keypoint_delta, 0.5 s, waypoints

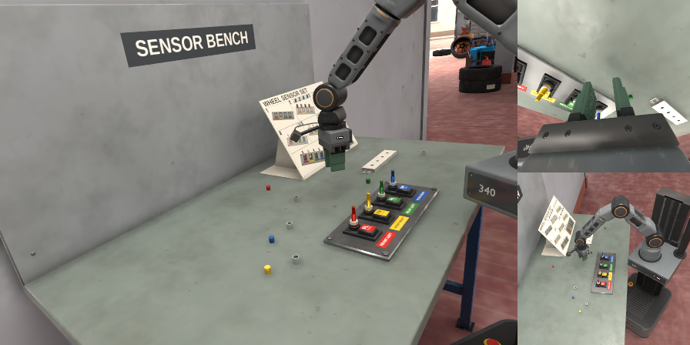R 169 329 893, 1 100 0, -17 1 98, 30. Base. Camera 435, -4 34 94, 99 13 0

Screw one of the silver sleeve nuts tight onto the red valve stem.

R398548511525500513473499486 B500500500
